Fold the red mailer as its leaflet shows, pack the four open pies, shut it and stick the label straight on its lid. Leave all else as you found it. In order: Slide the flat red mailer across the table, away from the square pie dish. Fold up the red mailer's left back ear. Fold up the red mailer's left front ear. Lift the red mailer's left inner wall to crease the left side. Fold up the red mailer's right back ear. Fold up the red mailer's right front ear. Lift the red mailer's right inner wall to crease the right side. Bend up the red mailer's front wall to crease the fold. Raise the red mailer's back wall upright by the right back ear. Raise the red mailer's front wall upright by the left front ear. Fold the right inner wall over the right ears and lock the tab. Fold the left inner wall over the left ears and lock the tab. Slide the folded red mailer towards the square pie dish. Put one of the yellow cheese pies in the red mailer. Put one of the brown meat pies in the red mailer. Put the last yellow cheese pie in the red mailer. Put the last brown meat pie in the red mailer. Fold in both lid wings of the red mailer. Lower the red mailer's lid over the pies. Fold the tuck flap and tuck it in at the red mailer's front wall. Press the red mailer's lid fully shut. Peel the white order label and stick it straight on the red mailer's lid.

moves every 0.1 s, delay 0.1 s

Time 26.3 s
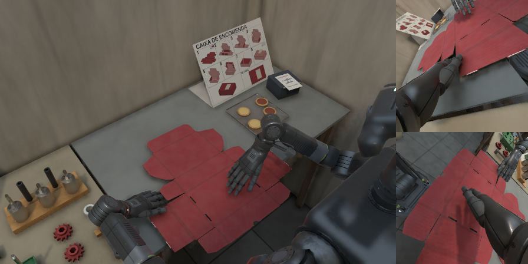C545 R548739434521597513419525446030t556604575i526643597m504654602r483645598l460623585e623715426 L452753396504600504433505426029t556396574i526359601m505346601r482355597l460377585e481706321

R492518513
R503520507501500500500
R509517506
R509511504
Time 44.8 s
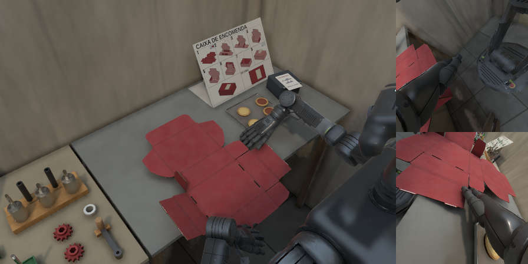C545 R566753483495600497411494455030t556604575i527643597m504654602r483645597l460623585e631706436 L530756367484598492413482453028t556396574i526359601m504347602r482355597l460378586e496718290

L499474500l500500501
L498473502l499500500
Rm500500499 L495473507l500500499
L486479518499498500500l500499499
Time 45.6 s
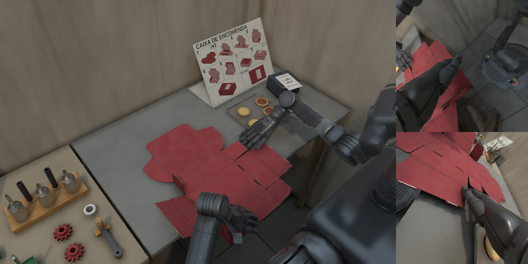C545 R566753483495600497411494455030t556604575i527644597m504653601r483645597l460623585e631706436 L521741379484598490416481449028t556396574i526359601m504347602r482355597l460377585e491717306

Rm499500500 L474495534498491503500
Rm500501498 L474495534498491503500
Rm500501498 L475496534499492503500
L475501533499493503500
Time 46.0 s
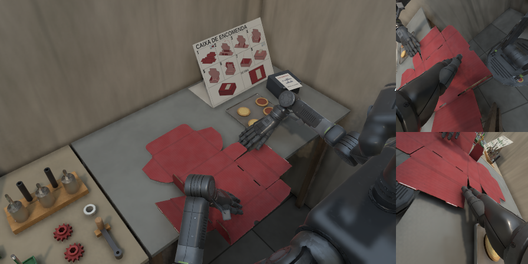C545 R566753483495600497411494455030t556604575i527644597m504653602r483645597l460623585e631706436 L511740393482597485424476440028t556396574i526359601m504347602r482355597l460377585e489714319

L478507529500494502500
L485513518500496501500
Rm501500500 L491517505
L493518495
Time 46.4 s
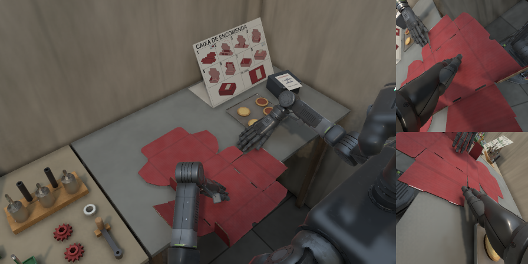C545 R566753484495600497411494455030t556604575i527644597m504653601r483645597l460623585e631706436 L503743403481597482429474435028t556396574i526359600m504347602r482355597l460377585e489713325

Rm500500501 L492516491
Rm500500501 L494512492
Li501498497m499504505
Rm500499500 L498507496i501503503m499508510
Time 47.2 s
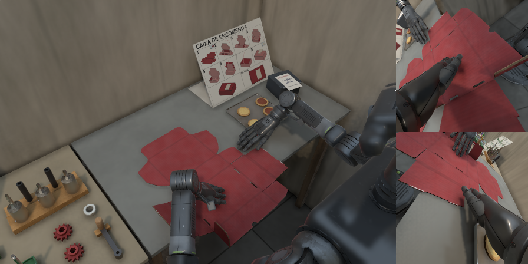C545 R566753483495600497411494455030t556604575i527644597m504654602r483645597l460623585e631706435 L501747402484598486428479434032t556396574i526357597m505341595r482354597l460377585e489714321

R475490488m500501498 Li501500497m499512514r500501501
R478480487 Lm499513515r500501501
R483474487m500501498 Li501501499m499514516r500502501
R483474485 Li501500499m499515516r500501500
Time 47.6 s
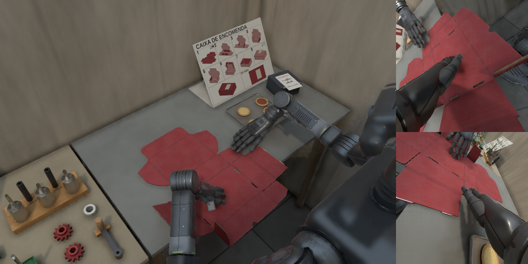C545 R558748479495600497411494455029t556604575i527644597m504652604r483645597l460623585e628707435 L501747402484598487428479434032t556396574i527357596m505342595r482355598l460377585e489714321

R480479482m500502497 Li500499501m499513515
R476484479 Lm499514515r500500499
R474493478m500503496 Li499500502m499514515r500499498
R474501478 Lm499516516r500499498
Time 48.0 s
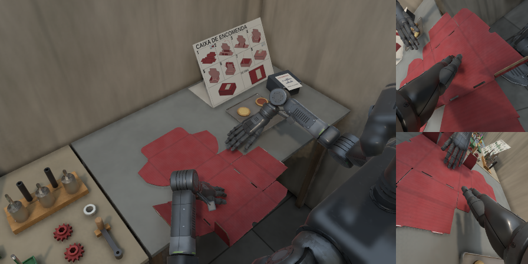C545 R550741472495600497411494455029t556604575i527644597m504651605r483645597l460623585e624708434 L502747402484598487428479434032t556396574i527356596m504343597r482356599l460377585e489714321

R475509479 Lm499516517r500499497
R478515481 Li500500499m499517517r500499496
R481522484 Li500499498r500498495
R486527488 Li500500499m499518518r500497494
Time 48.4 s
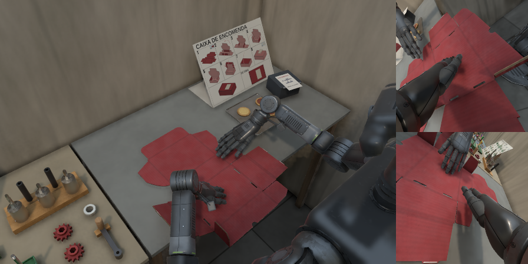C545 R541745464495600497411494455029t556604575i527644597m504651606r483645597l460623585e620711430 L502747402484598487428480434032t556396574i527356597m504343597r482355598l460377585e489714321

R491525492 Lr500499498
R496515495 Li500501501m500519519r500500502
R499497500m500503497 Lr500501502
R502480501m500502497 Lm500520520r500502503
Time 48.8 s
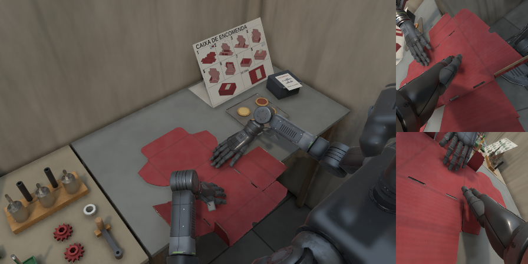C545 R537753462494600497411493455029t556604575i527644597m504652604r483645597l460623585e618713428 L502747402484598487428480434031t556396574i527356596m504343598r482354595l460377585e489714321

R505465504m500503496 Lm500521520r500501502
R508457507m500502497 Lm500522521
R513455511m500499500 Lm500523521
R519455516m500499501 Lm500524521
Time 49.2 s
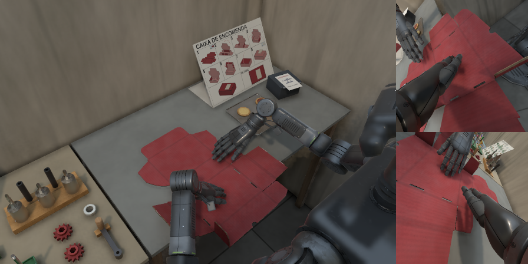C545 R540740464494600497411494455031t556604575i527644597m504655600r483645597l460623585e620709432 L502747402484598487428480434031t556396574i527357596m504344599r482355597l460377585e489714321

R519465516 Lm500524521
R511481509 Lm500524521
Lm500524520
R499499500
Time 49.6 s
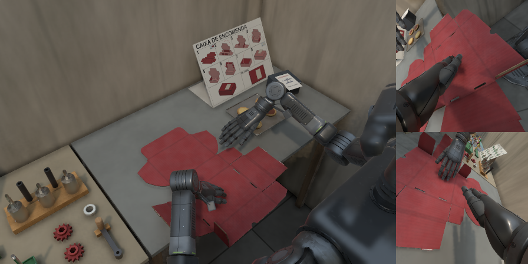C545 R546728468494600497411494455030t556604575i527644597m504654601r483645597l460623585e623706436 L502746402485598488428480434030t556396574i527357596m504346601r482355598l460377585e489714320

hold
R501501501 L497507495m499524520
R510507510500499500500 L500502498
R520515521500498500500 L503495500
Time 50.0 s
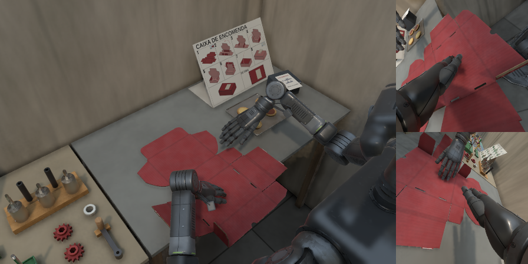C545 R546729469495600497411494455030t556604575i527644597m504654602r483645597l460623585e623705436 L502746402485598488428481434029t556396574i527357596m504347602r482355598l460377585e489713321

R527519527500497500500 L505486498m500522518
R528520528500497500500 L507480492495501504500m500520515
R528520527501497500500 L513484479497503502500
R526522524501497500500 L520493467499505500500m501498499e502506478
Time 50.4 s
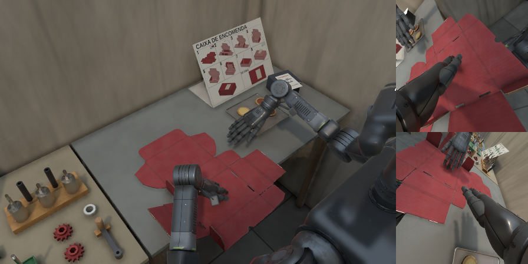C545 R556737480495600497413494452030t556604575i527644597m504654602r483645597l460623585e627703439 L504740401482597485428476435018t556396574i527357596m504370621r482355598l460377585e488712322

R524527519 L524500459501506499500m501484488e505510468
R520530515 L525502458501506498500m501480484
R512522509 L525503459501506498500
L525504460501506498500m500490491
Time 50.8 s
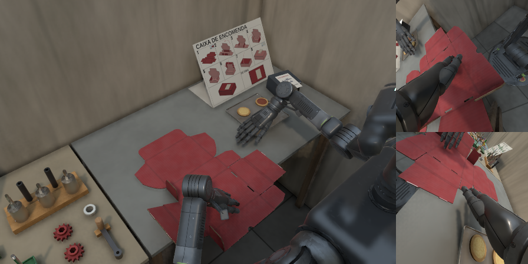C545 R565747487495600497414494450030t556604575i527644597m504654602r483645597l460623585e627701440 L513740386483598487423478441026t556396574i527357596m505355610r482355598l460377585e490716308

L525503461501506498500m500494494
L525503461501506497500
L526507461501505498500
R500500499 L526512464e512501463
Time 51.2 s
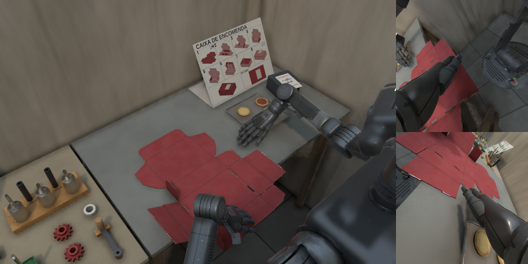C545 R565749488495600497414494450030t556604575i527644597m504654602r483645597l460623585e627701440 L523742371485598490417482447029t555396574i527357596m505347602r482355598l460377585e491716294

R500503499 L518519476
R499507499 L508524490
R498510498 L501524499
R498509498 L499520501
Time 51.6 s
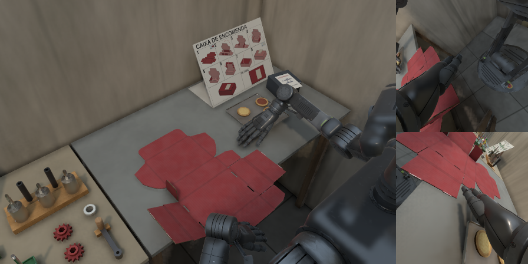C545 R565750488495600497414494450030t556604575i527644597m504654602r483645597l460623585e626702439 L529750363485598491417482448029t555396574i527357596m505347602r482355598l460377585e495717286

R499506499 L499516500
L500515499l500499499
L500515499
L500514500
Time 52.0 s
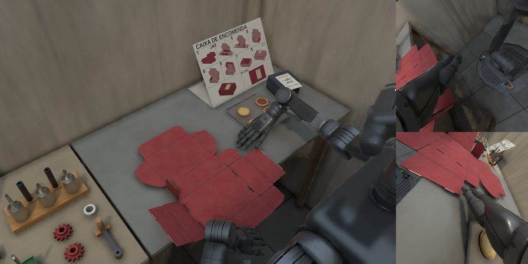C545 R565753487495600497414494450030t556604575i527644597m504654602r483645597l460623585e626702439 L529757363485598491417482448029t555396574i527357596m505347602r482355598l460376584e497717284

L500509500l500501501
hold
hold
R500499499 Ll500501500
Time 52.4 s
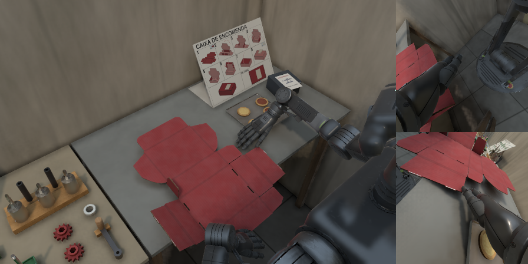C545 R565753487495600497414494450030t556604574i527644597m504654602r483645597l460623585e626702439 L529760364485598491417482448029t555396574i527357596m505347602r482355598l460376584e497717284

Ll500501501
Ll500502502
R496499497
R488499492
R481499487
R479499485
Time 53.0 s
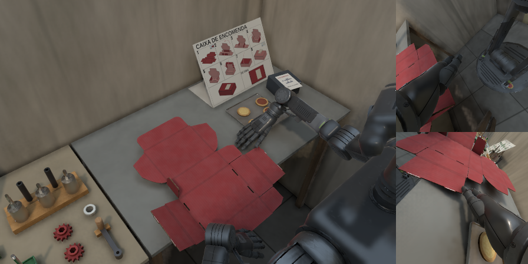C545 R562753486495600497414494450030t556604574i527644597m504654602r483645597l460623585e625703438 L529760364485598491417482448029t555396574i527357596m505347602r482355598l460377585e497717284

R479499485
R479499485
R483499488 L500495500l501501501
L500486500
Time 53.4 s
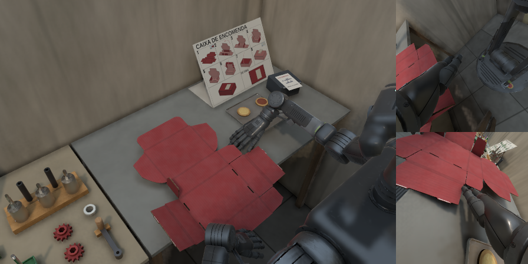C545 R554752480495600497414494450030t556604574i527644597m504654602r483645597l460623585e622705436 L529760363485598491417482448029t555396574i527357596m505347602r482355598l460378585e497717284

R498499498 L500478500
Ri499500500 L500476500l499499499
L500474500l499499499e496500507
L500470499
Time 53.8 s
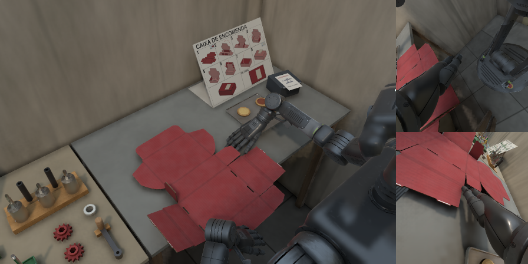C545 R553753479495600497414494450030t556604574i527644597m504653602r483645597l460623585e622706436 L529752364485598491417482448029t555396574i527357596m505347602r482355598l460378585e495716286

L494472507
L482479520500499500500
L472488530499497500500
L468492532498494501500
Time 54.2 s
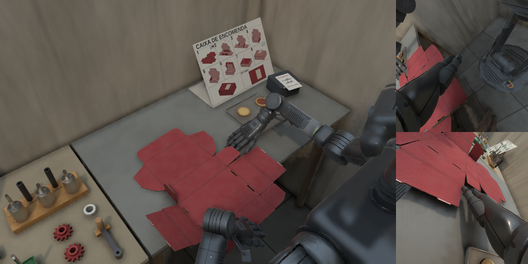C545 R553752479495600497414494450030t556604574i526644597m504653602r483645597l460623585e622706436 L525742368485598491417482447029t555396574i527357596m505347602r482355598l460377585e491716294

L467494530498493502500
Rm501500500 L467495529498492503500
L467495529499492503500e494497526
L467495529499491503500e495497527
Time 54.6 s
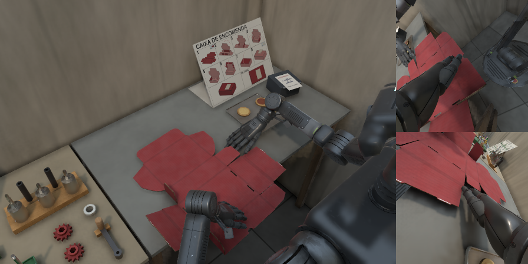C545 R553753479495600497414494450030t556604574i526644597m504653602r483645597l460623585e622706436 L512740380483598486423478440029t555396574i527357596m505347602r482355598l460377585e488714305

L468497529499492503500e495495527
L470500529498493503500
L476507523499495502500
R500499499m499500500 L485515513
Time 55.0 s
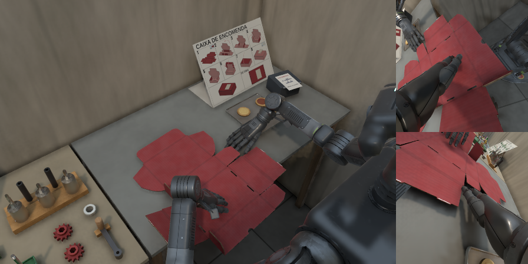C545 R553753479495600497414494450030t556604574i526644597m505653602r483645597l460623585e622706436 L499740392482597482430474433029t555396574i527357596m505347602r482355598l460377585e486712315

L492520503
L494520496
Rm500501499 L495515493m499501501
L497511494m498503504
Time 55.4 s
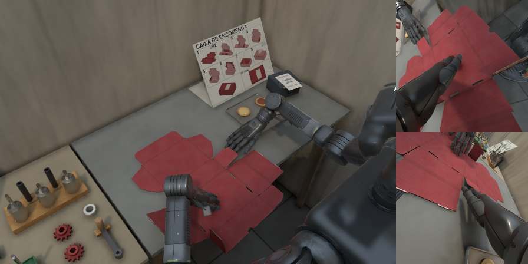C545 R553752479495600497413494450029t556604574i526644597m503653603r483645597l460623585e622706436 L495746394483597484431476432032t555396574i527357596m506342596r482355598l460377585e487713313

Rm501502498 Li500501501m498504505r500501501
Lm499505507r501501501
Lm498506509
R500498498m501502498 Li500501502m498507510r501502501
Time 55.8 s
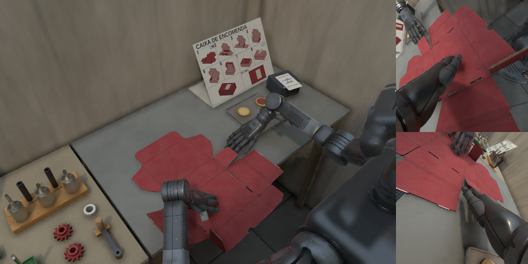C545 R553753479495600497413494450030t556604574i526644597m504654602r483645597l460623585e622706436 L495747394484598486431479431033t555396574i527356596m505341594r482354596l460377585e487713312

R499490493m501501499 Lr500501501
R498482487m501500499 Lm498510512r500502502
R493477485i501500500m501498501 Lm498510512r500502502
R488477484 Lm498511513
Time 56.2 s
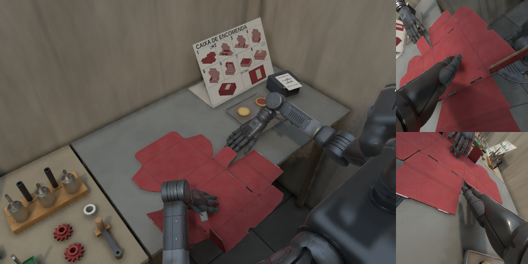C545 R552748476495600498413494450030t556604574i526643597m505653602r483645597l460623585e624707435 L495747394484598486431479431032t555396574i527356597m505341595r482355597l460377585e487713312

R482478484m500501498 Lm498512513
R479482482m500501499 Lm498512514r500502502
R477489480 Li501500500m498513514
R476496478 Lm498514515r500502502
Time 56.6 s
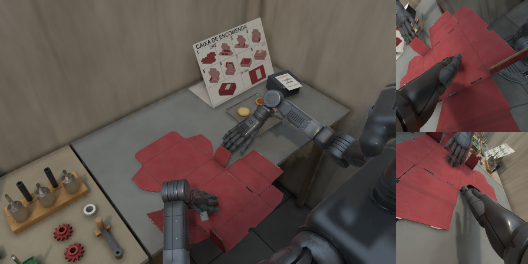C545 R545741469495600498413495450029t556604574i527643597m505651603r483645597l460623585e621708434 L495747394484598486430479431032t555396574i527357597m505342596r482356598l460377585e487713312

R476504479m500502498 Lm498515516r500502502
R478511480 Li500500499m498516516
R480518483m500502498 Lm498516516
R483522485m500502498 Lm498517517
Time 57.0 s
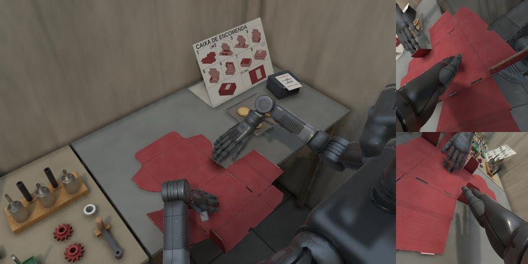C545 R536743461495600497413494450029t556604574i527643597m504653602r483645597l460623585e616710431 L495747394484598487430480431031t555396574i527357597m504343598r482357599l460377585e487713312

R488524490m500502498 Lr501500501
R492524493
R497515497 Lm498517517
R499502499 Lm498518517r500498499
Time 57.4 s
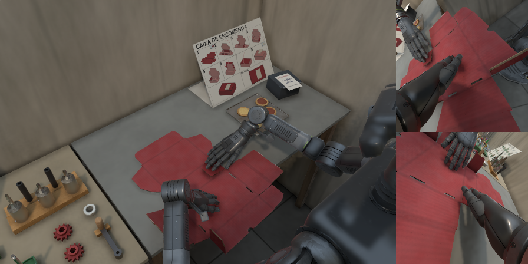C545 R532752458494600497414494450031t556604574i527643597m504657598r483645597l460623585e614712428 L496747394485598487430480431031t555396574i527357596m504344598r483357599l460377585e487713312

R502484501 Lm498518518r500498498
R503469503m501497504 Lm499519518r500498498
R507459507m501497504
R511458509500500499500 Lm499520519
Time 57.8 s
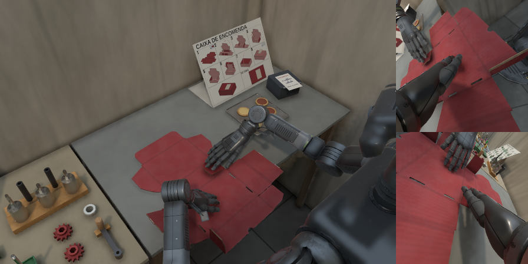C545 R532745458494600497414494450030t556604574i527644597m504655600r483645597l460623585e615710430 L496747394485598487430480431031t555396574i527357596m504344598r483355597l460377585e487713312

R517458514m500499501
R519461516 Lm499521519
R514475513 Lm499521520
R506489506 Lm499522520
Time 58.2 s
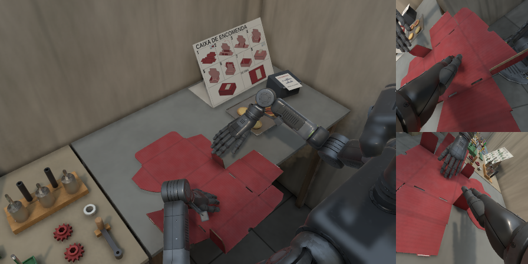C545 R539729464495600498413494450030t556604574i527644597m505653602r483645597l460623585e618705436 L496747394485598487430480431031t555396574i527357596m504344599r483355597l460377585e487713312

Lm499522520
L497507495494499504500m499523520
hold
Lm499524521
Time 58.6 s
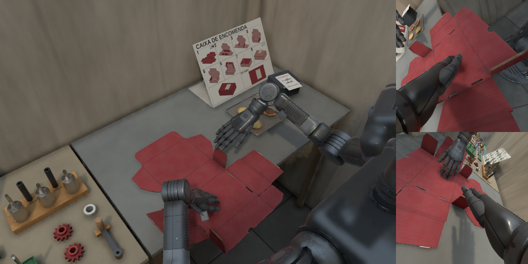C545 R540728465495600497413494450030t556604574i527644597m505653602r483645597l460623585e618705436 L496746394485598487430480431030t555396574i527357596m504345600r483355597l460377585e487713312

R504500497 L497508495
R522501491e519511493
R541503485
R553504482 Lm499524521
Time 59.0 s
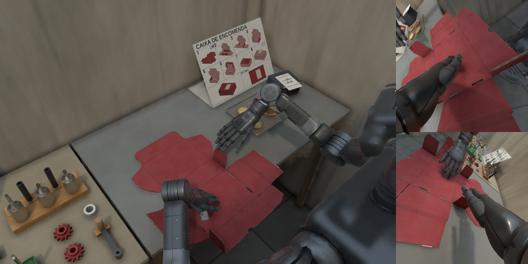C545 R545729463495600497414494450030t556604574i527644597m505653602r483645597l460623585e625709433 L496746394485598487430481431030t555396574i527357596m505346601r483355597l460377585e487713312

R555505481
R555506481
R552509481499499500500 Lm499524520
R549517480499497499500
